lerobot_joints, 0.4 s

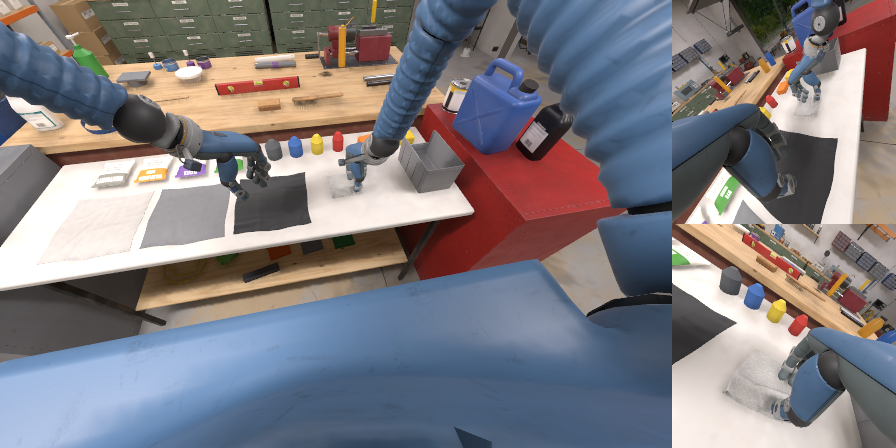R joints 118 -1 4 100 13 21 -11, 745 -218 828, 1 0 -100, 100 0 1, 44, tips 26 39 198, 37 109 199, 7 108 199, -22 110 194. L joints 132 22 21 114 22 3 -76, 638 149 970, 0 0 -100, -70 71 0, 43, tips 27 -41 198, 37 -109 200, 7 -109 200, -22 -110 194. Torso joints 319. Camera 94 -13 1473, 57 -11 -81, -19 -98 0
{"right_j1.pos": 117.8, "right_j2.pos": -1.3, "right_j3.pos": 4.3, "right_j4.pos": 99.9, "right_j5.pos": 12.5, "right_j6.pos": 20.9, "right_j7.pos": -11.0, "right_grip.pos": 28, "right_thumb_x.pos": 26.3, "right_thumb_y.pos": 39.1, "right_thumb_z.pos": 198.1, "right_index_x.pos": 37.2, "right_index_y.pos": 108.9, "right_index_z.pos": 199.3, "right_middle_x.pos": 7.2, "right_middle_y.pos": 108.5, "right_middle_z.pos": 199.1, "right_ring_x.pos": -21.9, "right_ring_y.pos": 109.9, "right_ring_z.pos": 193.5, "left_j1.pos": 132.3, "left_j2.pos": 22.4, "left_j3.pos": 20.8, "left_j4.pos": 113.6, "left_j5.pos": 21.7, "left_j6.pos": 2.7, "left_j7.pos": -75.6, "left_grip.pos": 28, "left_thumb_x.pos": 26.6, "left_thumb_y.pos": -40.6, "left_thumb_z.pos": 198.0, "left_index_x.pos": 37.0, "left_index_y.pos": -109.1, "left_index_z.pos": 199.6, "left_middle_x.pos": 6.9, "left_middle_y.pos": -109.1, "left_middle_z.pos": 199.5, "left_ring_x.pos": -22.1, "left_ring_y.pos": -109.9, "left_ring_z.pos": 193.7, "t1.pos": 319.4}

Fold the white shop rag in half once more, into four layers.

{"right_j1.pos": 117.3, "right_j2.pos": -1.4, "right_j3.pos": 4.3, "right_j4.pos": 99.0, "right_j5.pos": 12.5, "right_j6.pos": 20.8, "right_j7.pos": -11.0, "right_grip.pos": 39, "right_thumb_x.pos": 26.1, "right_thumb_y.pos": 29.3, "right_thumb_z.pos": 198.0, "right_index_x.pos": 37.2, "right_index_y.pos": 113.7, "right_index_z.pos": 199.3, "right_middle_x.pos": 7.2, "right_middle_y.pos": 118.0, "right_middle_z.pos": 200.0, "right_ring_x.pos": -21.9, "right_ring_y.pos": 114.7, "right_ring_z.pos": 193.6, "left_j1.pos": 132.3, "left_j2.pos": 22.4, "left_j3.pos": 20.8, "left_j4.pos": 113.6, "left_j5.pos": 21.7, "left_j6.pos": 2.6, "left_j7.pos": -75.6, "left_grip.pos": 28, "left_thumb_x.pos": 26.9, "left_thumb_y.pos": -40.7, "left_thumb_z.pos": 198.0, "left_index_x.pos": 37.0, "left_index_y.pos": -109.3, "left_index_z.pos": 199.5, "left_middle_x.pos": 6.9, "left_middle_y.pos": -109.7, "left_middle_z.pos": 199.5, "left_ring_x.pos": -22.0, "left_ring_y.pos": -110.3, "left_ring_z.pos": 193.6, "t1.pos": 319.4}
